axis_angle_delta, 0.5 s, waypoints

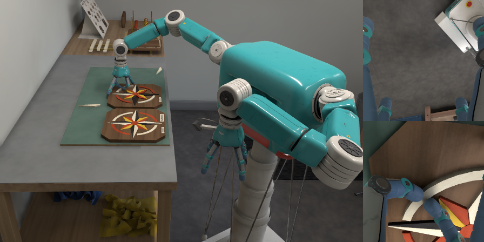R 313 -705 28, 0 0 -100, -39 92 0, 6, tips 0 -10 111, 87 0 116, 0 10 112, -91 0 113. L 405 206 198, 0 0 -100, 0 -100 0, 126, tips 0 73 123, 73 0 123, 0 -73 123, -73 0 123. Base. Camera 972 802 793, -49 -71 -50, -84 54 5

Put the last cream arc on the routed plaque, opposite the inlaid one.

right position: -0.3 -0.1 0.8; gripper: 1.3; thumb: 0.0 -0.4 0.0; index: 0.1 0.0 0.0; middle: 0.0 0.4 0.0; ring: 0.0 0.0 0.0
left position: 0.0 0.0 0.0
base: 0.0 0.0 0.0
